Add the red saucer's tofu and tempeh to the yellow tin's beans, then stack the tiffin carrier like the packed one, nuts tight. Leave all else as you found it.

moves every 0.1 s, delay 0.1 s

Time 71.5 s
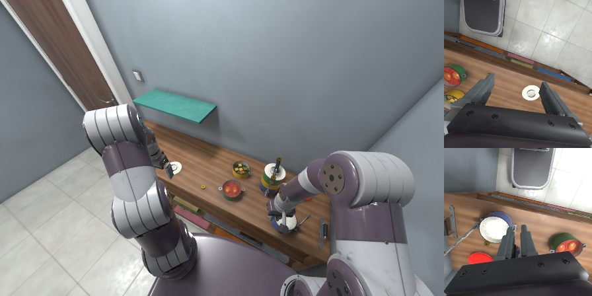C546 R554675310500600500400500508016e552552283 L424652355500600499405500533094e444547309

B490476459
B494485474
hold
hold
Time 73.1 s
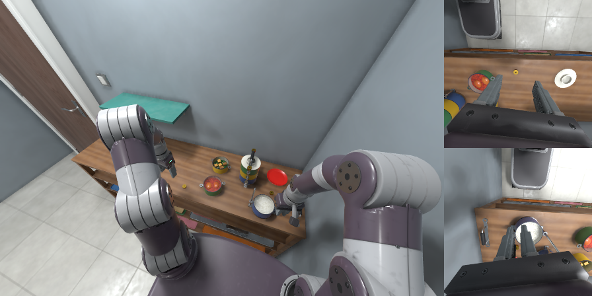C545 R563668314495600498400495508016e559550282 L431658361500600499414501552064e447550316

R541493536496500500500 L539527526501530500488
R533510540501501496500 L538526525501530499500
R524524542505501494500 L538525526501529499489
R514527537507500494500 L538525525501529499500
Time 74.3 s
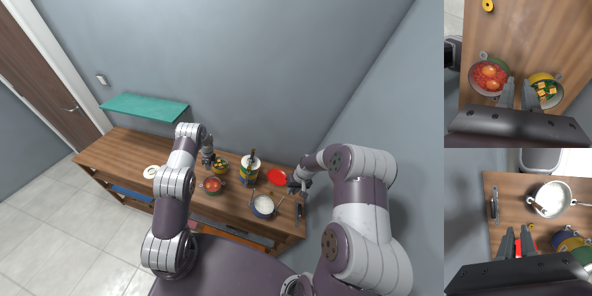C546 R583675340500600500400500509016e568564297 L478691393500600499522501597019e471584344

L520518514501519499500
L510509507501511499500
hold
L500499499
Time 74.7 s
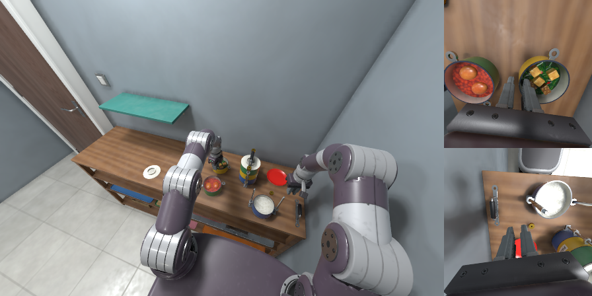C546 R583675340500600500400500509016e568564297 L487699398500600499548501588019e476595348

hold
hold
hold
L500498499
hold
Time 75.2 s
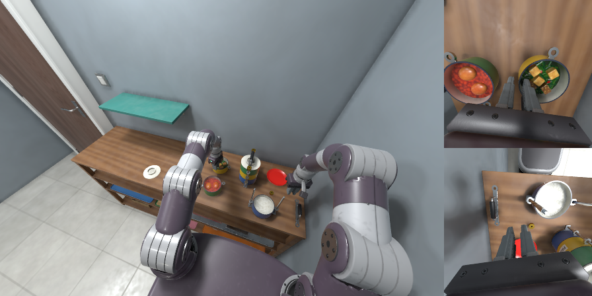C546 R583675340500600500400500509016e568564297 L487699399500600500549500587019e476595348

hold
hold
L500508500
L500516501
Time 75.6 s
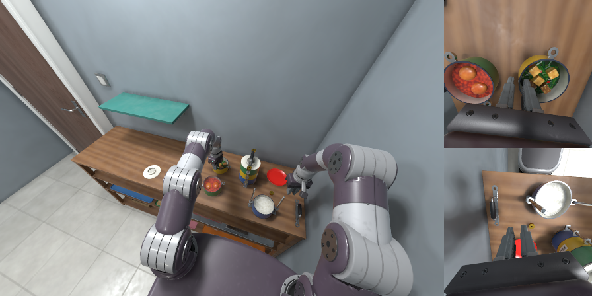C546 R583675340500600500400500509016e568564297 L487699399500600500549500587019e476595348

L500519501
L500516500
L500509499
hold
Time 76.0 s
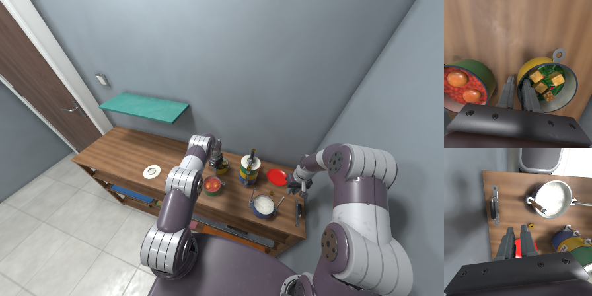C546 R583675340500600500400500509016e568564297 L487706399500600499549501587019e476601349

R500499499 L500499499
L500499499501500501481
hold
hold
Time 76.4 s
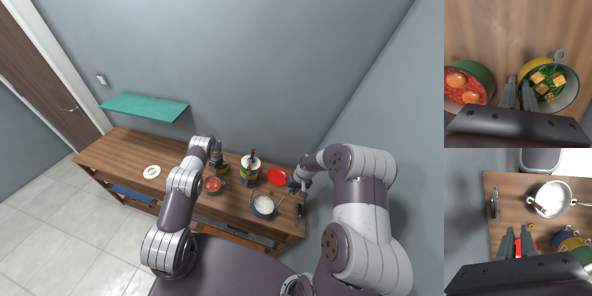C546 R583675340500600500400500509016e568564297 L487707399500600500549500587004e477602349

hold
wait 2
R503499509 L499484496
R507499520 L500469491500500499500
R510499529 L502457482
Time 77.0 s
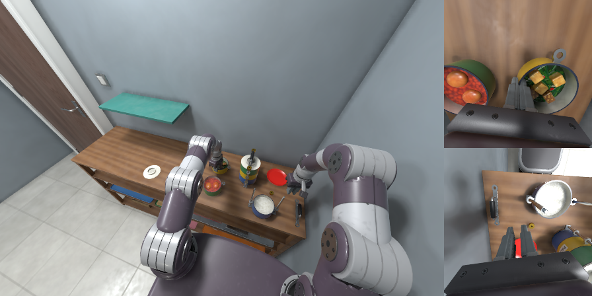C546 R583675341500600500400500509016e569565298 L487705398499600500549501587004e477600349

R511499531 L503455470500499499500
R509499527 L505455463500498500500
R507499520 L507457460500498500500
R504499510 L509459459500498499500
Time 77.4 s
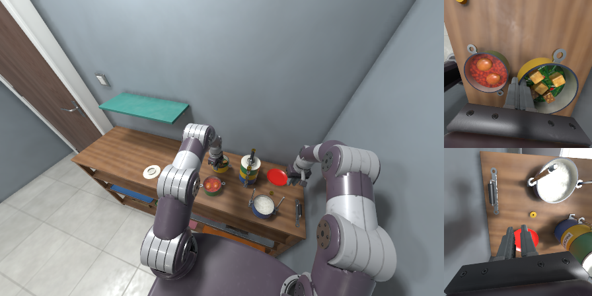C546 R587675354499600499400500509016e570571304 L488688388500600500547500588004e476580341

R501499503 L511461459501498499500
L514462459501498499500
L518463459501498499500
L521465460501497499500
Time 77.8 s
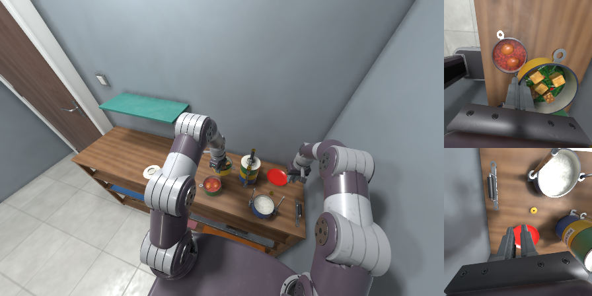C546 R588675357500600499400500509016e571573305 L492673372501600502545498589004e478562327

L524467461502497499500
L528469462502497499500
L532471462502498499500
L536475464502497499500
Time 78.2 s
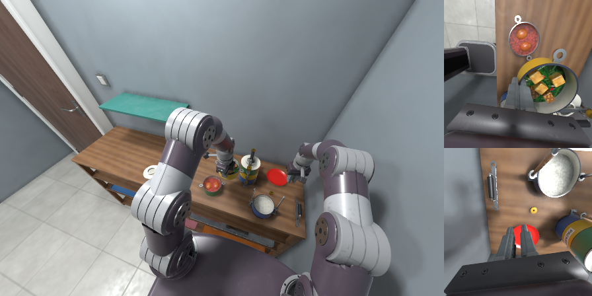C546 R588675357500600499400500509016e571573306 L502660356501600505541495591004e480551312

L539479466502497499500
R500499499 L543483467501497499500
L545487468500497499500
L546492469499497500500
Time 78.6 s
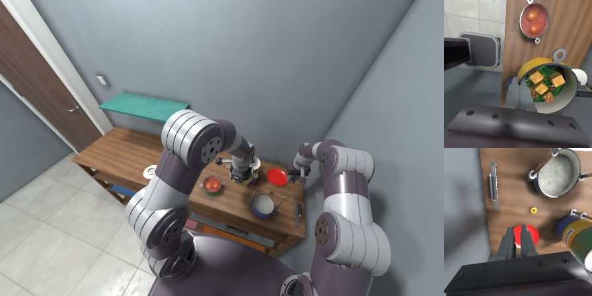C546 R588675357500600500400500509016e571573306 L517652343501600507537493592004e484546300

L548496470498497500500
L548501470497497499500
L545505471497497499500
L536509475497498499500
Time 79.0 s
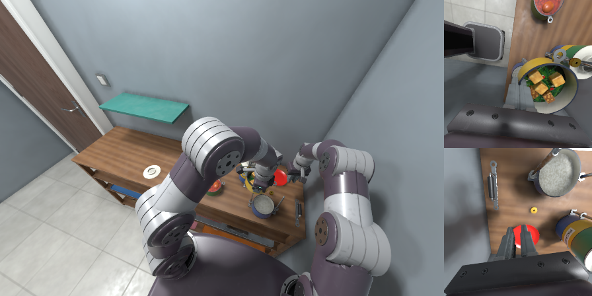C546 R588675357500600500400500509016e571573306 L536651330499600504533496594004e493548297

L525510481497498499500
L512507490
L504501497
L500498499500500499500
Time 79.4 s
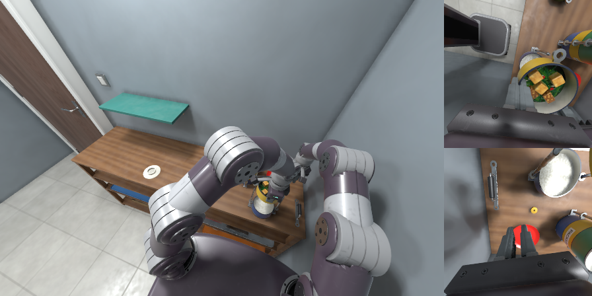C546 R588675357500600500400500509016e570573306 L547655323499600500531500595004e501552296

hold
hold
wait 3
R498498499
hold
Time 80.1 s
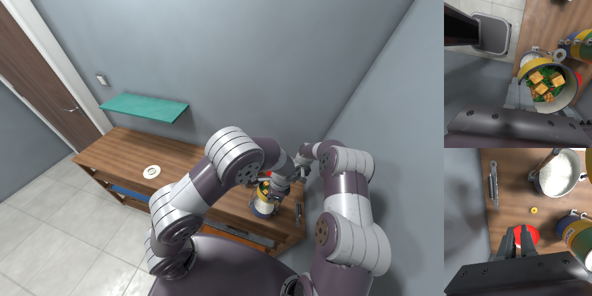C546 R588675357500600500400500509016e571573306 L547655322499600500531501595004e501553296

hold
hold
L502507503502499500500
L505516506
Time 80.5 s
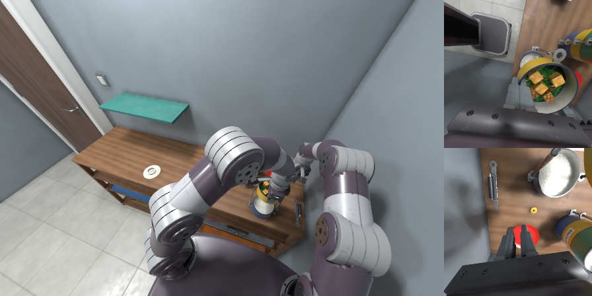C546 R588675357500600500400500509016e571573306 L548655323499600500531500595004e501553296

L504522505
L501522502
L499518499
L498513499
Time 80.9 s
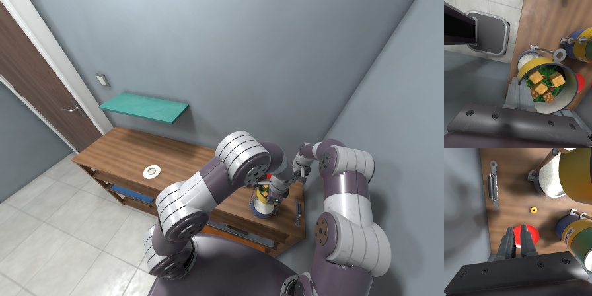C546 R588675357500600500400500509016e570573305 L549665324499600501530500595004e505558299

L498510499
L499508499
L499504499
L499501500
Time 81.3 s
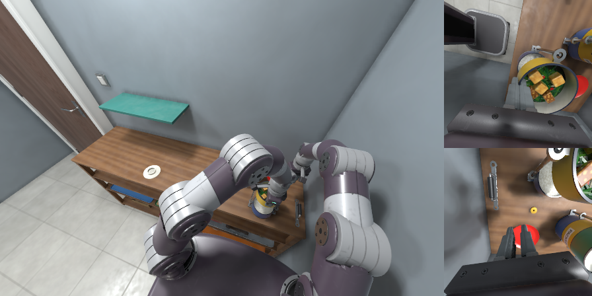C546 R588675357500600500400500509016e571573306 L549669324499600501530500595004e508560300

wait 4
L498498499
hold
hold
hold
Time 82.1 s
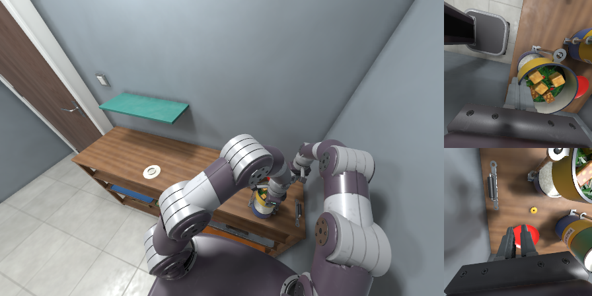C546 R588675357500600500400500509016e571573306 L549670324499600501530500595004e508561300

L499507500
L499518500
L499527499
L499530499
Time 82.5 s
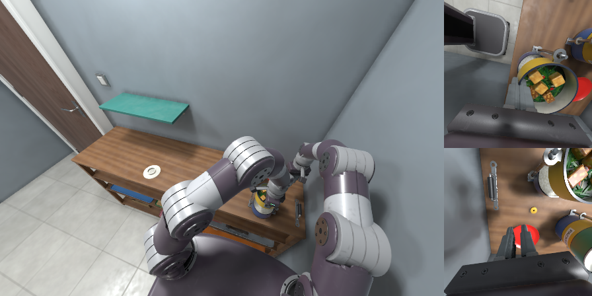C546 R588675357500600500400500509016e571573306 L549675324499600501530500595004e510563301

L499531499
L499530500
L499524500
L499517500
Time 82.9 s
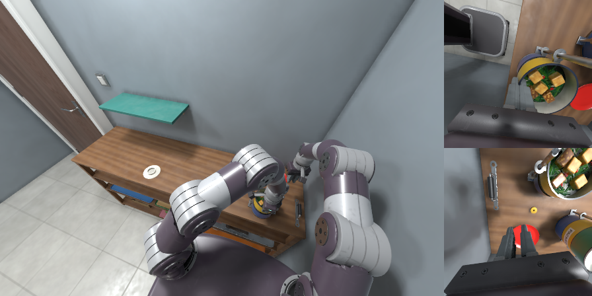C546 R588675357500600500400500509016e570573306 L549688324499600500530500595004e515572304

L499508499
hold
hold
hold
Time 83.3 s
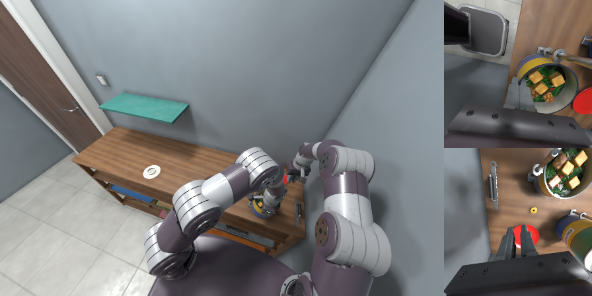C546 R588675357500600500400500509016e571573306 L549692324499600501530500595004e517575305

L499499500501500499512
hold
hold
L498499499500500500500
R496500499501498499500 L498497499
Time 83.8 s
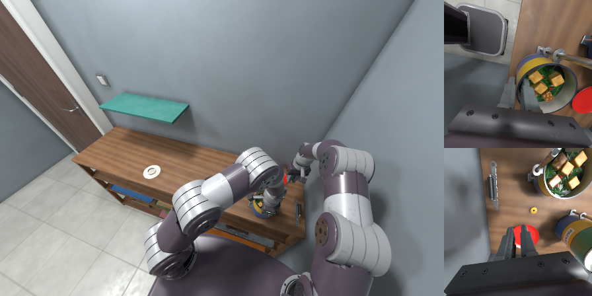C546 R588675357500600500400500509016e571573306 L549692324500600501530499595016e516575305

R484501500501491499500 L497484499500499501500
R470502501501482499500 L492471499500497501512
R457495499501474498500 L473471498500491502500
R450487496501470497503 L453481498500486504506
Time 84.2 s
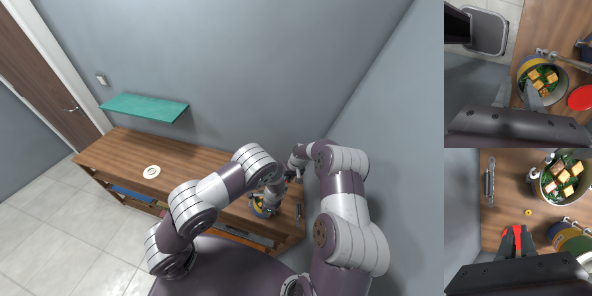C546 R580676357501600501400501491016e567572306 L546684324499600501527499596028e514570304

R447483496500469497500 L441490499500484506500
R446485496499470497500 L439495501500484506505
R446488497498471498500 L440496505500484506500
R445491498497473499500 L440496508501483506504
